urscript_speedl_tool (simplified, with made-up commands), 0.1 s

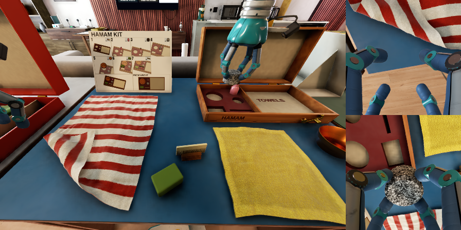R 182 136 342, -1 100 0, -85 -1 -53, 41, tips 0 -26 123, 28 0 123, 0 28 123, -27 0 123. L -312 154 130, 0 100 0, 85 0 53, 55, tips 0 34 123, 34 0 123, 0 -34 123, -34 0 123. Base. Head -14 42. Camera 325, 0 67 74, 100 0 0

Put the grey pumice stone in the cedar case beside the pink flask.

right: speedl(in_tool([-0.017, -0.226, 0.073, 0.06, 0.03, -0.34]), a=5)
right: rq_move(202)
right: set_thumb([0.000, 0.000, 0.000])
right: set_index([0.000, 0.000, 0.000])
right: set_middle([0.000, 0.000, 0.000])
right: set_ring([0.000, 0.000, 0.000])
left: speedl(in_tool([0.000, 0.000, 0.000, 0.00, 0.00, 0.00]), a=5)
left: rq_move(143)
left: set_thumb([0.000, 0.000, 0.000])
left: set_index([0.000, 0.000, 0.000])
left: set_middle([0.000, 0.000, 0.000])
left: set_ring([0.000, 0.000, 0.000])
set_base([0.000, 0.000, 0.00])
set_head([0.00, 0.00])
